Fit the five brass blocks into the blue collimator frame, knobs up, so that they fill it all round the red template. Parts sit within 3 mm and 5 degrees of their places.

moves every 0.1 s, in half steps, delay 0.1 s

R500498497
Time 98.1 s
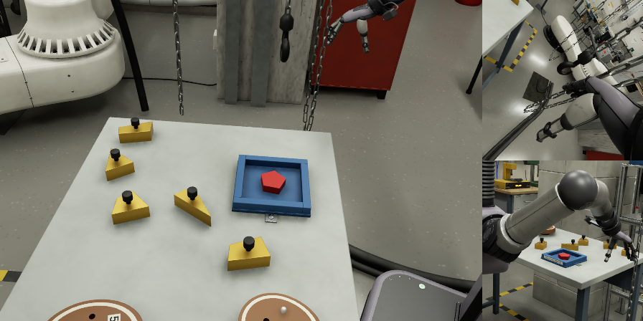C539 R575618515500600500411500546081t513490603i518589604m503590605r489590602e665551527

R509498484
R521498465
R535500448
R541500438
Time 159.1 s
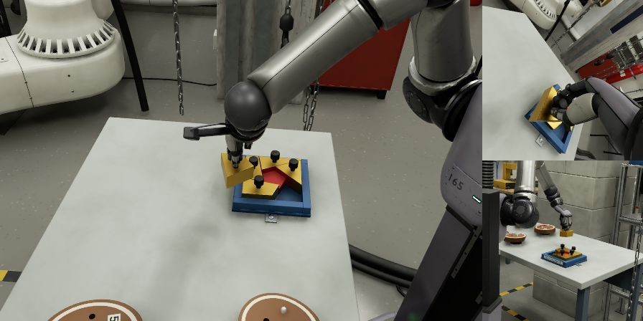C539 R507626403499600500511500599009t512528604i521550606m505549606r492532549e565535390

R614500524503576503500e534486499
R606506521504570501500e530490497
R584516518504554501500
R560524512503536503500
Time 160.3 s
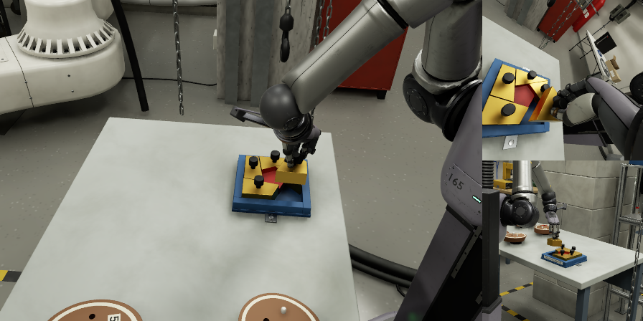C539 R530630408498600503562498579009t512528604i521550606m505549606r492532549e570534388

R503546500
R503550500
R504538498
R503530500
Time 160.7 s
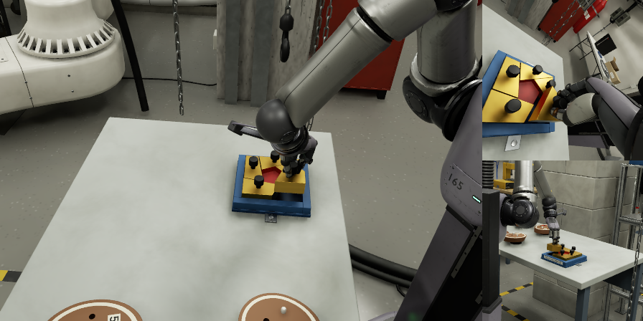C539 R530638408500600503561497579009t512528604i521550606m505549606r492532549e565537387

R504528498e476514497
R503528500e474516498
R501526499
R501522499
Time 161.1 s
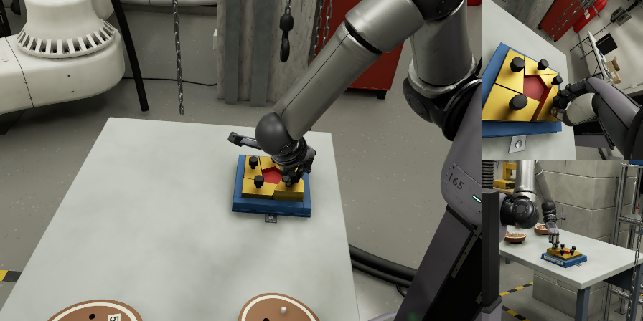C539 R530643408500600503561497579009t512528603i521550606m505549606r492532549e561540386

R504516498
R504508498
hold
hold
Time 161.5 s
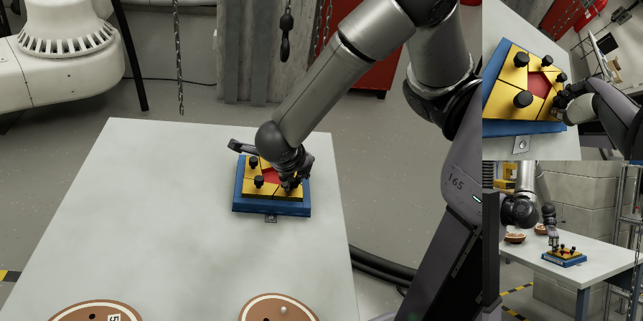C539 R530646408500600503561498580008t512528603i521550606m505548606r492532549e559542385

hold
Re495500509
Re488496522
Re483494533
R501502499t501507498i499496499m500498499
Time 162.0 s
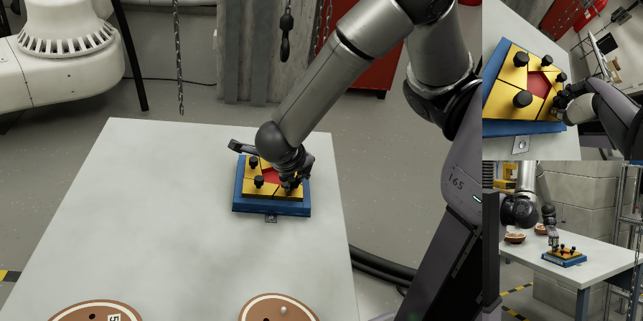C539 R530646408500600503561497580008t512528603i521550606m505548605r492532549e558541386

R500502497500504500500t501500500i500500501m500499500
R498502496t500498500i500502500m500502500
Rt500497500i500503500m500503500
Rt500497500i500505500m500504500
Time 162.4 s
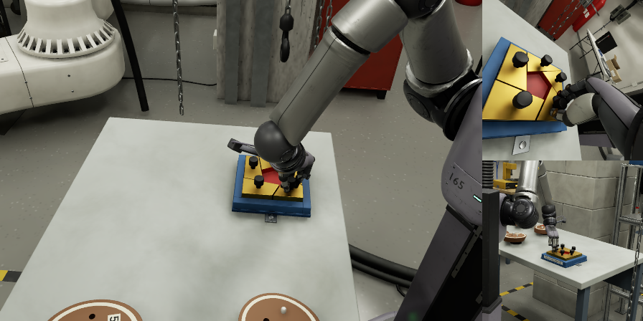C539 R530646408501600503562497579011t512526604i521551606m505549606r492532549e556541389

Rt500492501i500511500m500511500r500500502
R500494497t500482500i500517499m500518499r500501504
R501482499t500477500i500521498m500521499
R501458499t500479499i499513499m500514499r500501504
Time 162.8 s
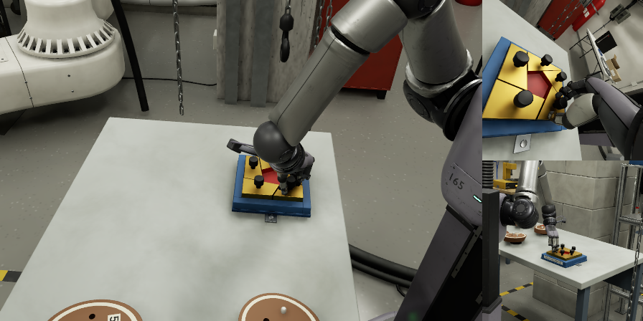C539 R530646408501600503562497578035t513516604i521563605m505563605r492532552e556541389

R501432499t500495500i499504500m500505500r500501503
R501410499t500503501m500499501
R503394500t500506501i500497501
R503388500500502500500e568460536
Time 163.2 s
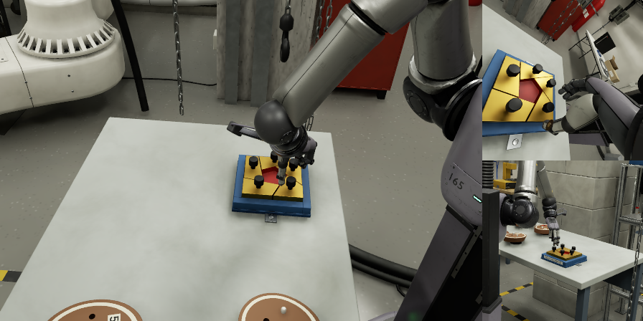C539 R530635408500600503562497578053t512506604i520571605m505571605r492533555e563536391

R501392499i500499500e557462550
R501408499e542470555
R500428500e530480541
R500452500
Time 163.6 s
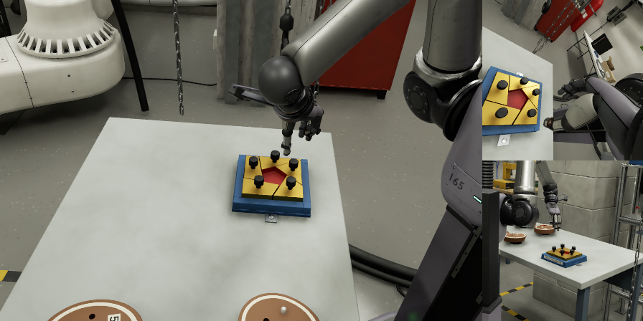C539 R530616408500600503563498578049t513508605i520570605m505570606r492534555e574529400

hold
hold
hold
hold
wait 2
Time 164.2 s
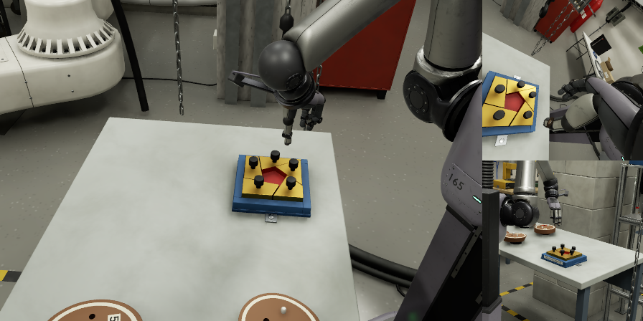C539 R530613408501600503563497578049t513508605i520570605m505570606r492534555e576528401

hold
R499500499
hold
hold
R501500499
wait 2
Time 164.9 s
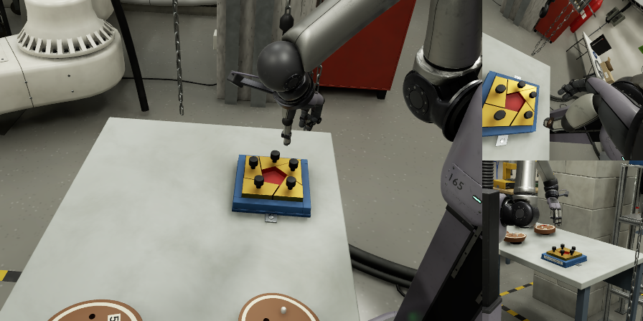C539 R530613408501600503563497578049t513508605i520570605m505570606r492534555e575528401

hold
hold
hold
hold
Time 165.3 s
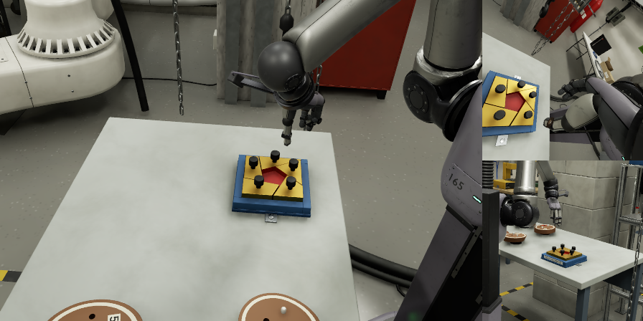C539 R530613408501600503563497578049t513508605i520570605m505570606r492534555e575528401

hold
hold
hold
hold
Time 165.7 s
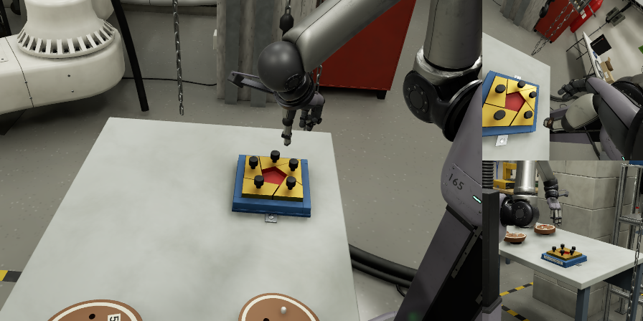C539 R530613408501600503563497578049t513508605i520570605m505570606r492534555e575528401

done
